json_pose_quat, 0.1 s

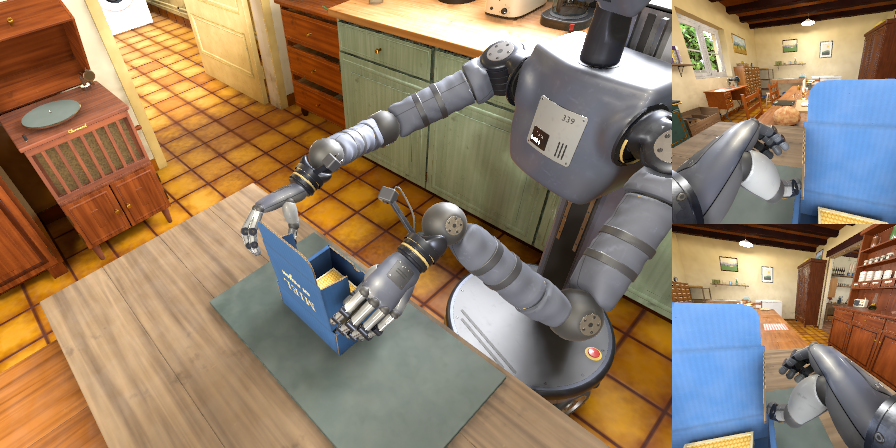R 761 -52 153, 40 55 -73, 91 -22 34, 44, tips 16 16 125, 21 75 125, 4 76 125, -12 76 122, -27 78 109. L 701 151 153, 64 -25 -72, -65 -68 -34, 44, tips 16 -16 125, 21 -75 125, 4 -75 125, -13 -76 122, -27 -78 109. Base. Camera 853 574 766, -26 -69 -68, -90 42 -9
{"right": {"position": [0.761, -0.052, 0.153], "rotation": [0.078, -0.693, -0.620, -0.360], "gripper": 0.044, "thumb": [0.016, 0.016, 0.125], "index": [0.021, 0.075, 0.125], "middle": [0.004, 0.076, 0.125], "ring": [-0.012, 0.076, 0.122], "little": [-0.027, 0.078, 0.109]}, "left": {"position": [0.701, 0.151, 0.153], "rotation": [0.028, -0.837, 0.401, -0.370], "gripper": 0.044, "thumb": [0.016, -0.016, 0.125], "index": [0.021, -0.075, 0.125], "middle": [0.004, -0.075, 0.125], "ring": [-0.013, -0.076, 0.122], "little": [-0.027, -0.078, 0.109]}, "base": [0.000, 0.000, 0.000]}

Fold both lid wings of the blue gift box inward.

{"right": {"position": [0.759, -0.038, 0.161], "rotation": [0.140, -0.658, -0.655, -0.345], "gripper": 0.046, "thumb": [0.018, 0.014, 0.124], "index": [0.021, 0.074, 0.126], "little": [-0.027, 0.077, 0.109]}, "left": {"position": [0.708, 0.139, 0.158], "rotation": [-0.034, -0.811, 0.450, -0.372], "gripper": 0.046, "thumb": [0.019, -0.014, 0.125], "ring": [-0.013, -0.077, 0.122]}}
